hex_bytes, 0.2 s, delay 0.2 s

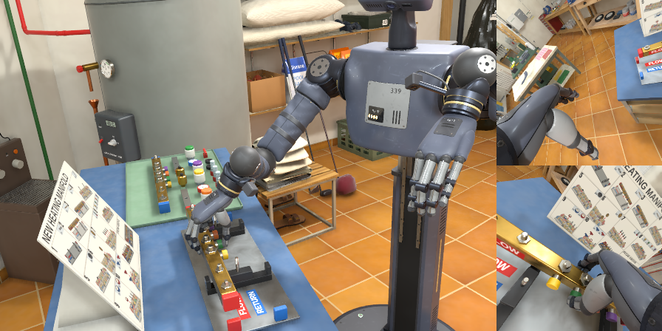R -135 603 989, 0 100 0, -96 0 -28, 47, tips 14 16 124, 23 78 125, 6 78 125, -10 43 56, -22 42 51. L 289 376 737, 0 100 0, 70 0 71, 96, tips 15 12 123, 21 -106 124, 4 -106 125, -13 -107 122, -28 -104 102. Base. Camera 682, -3 38 93, 100 8 0

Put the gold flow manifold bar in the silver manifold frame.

80A80383D7FF7F4800A8E800800800800800800800800800800800800800800800800800800800800800000800800800800800800800800800800800800800800800800800800
